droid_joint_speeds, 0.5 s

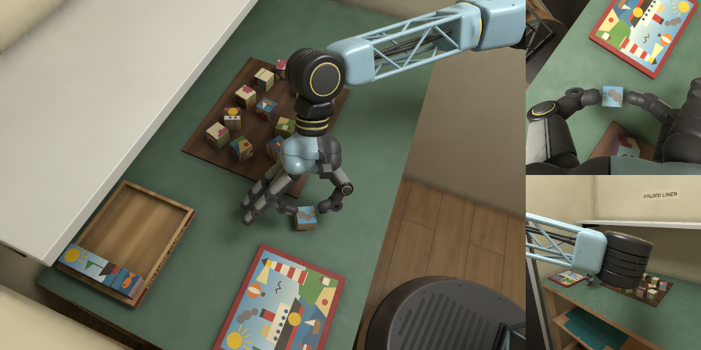R joints 52 104 83 108 -76 78 12, 592 120 62, -31 41 -86, 76 65 3, 40, tips 0 -33 157, 30 124 157, 0 30 160, -30 124 158. Torso joints 620. Camera 482 459 738, 29 -45 -84, -83 -56 1

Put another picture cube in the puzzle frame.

[-0.01, -0.03, -0.10, -0.21, 0.42, -0.04, -0.31, 0.74, 0.000, 0.000, 0.000, 0.000, 0.000, 0.000, 0.000, 0.000, 0.000, 0.000, 0.000, 0.000, 0.000]
